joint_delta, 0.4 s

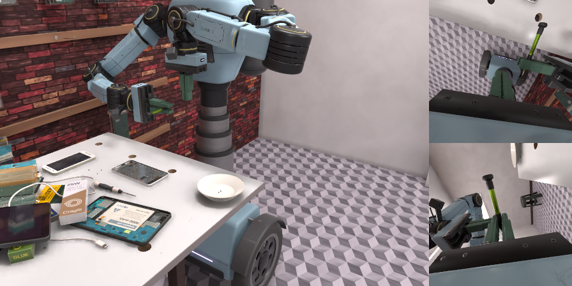R joints 39 36 -70 113 -46 25 6, 325 69 119, -5 100 0, -1 0 -100, 8. L joints 84 37 -77 133 94 -100 -82, 293 117 157, -1 -1 -100, 4 -100 0, 2. Torso joints 193. Camera 1041 752 427, -75 -54 -39, -58 81 0

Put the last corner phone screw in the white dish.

R499499500499500501499492 L469639488427451525283503 T501
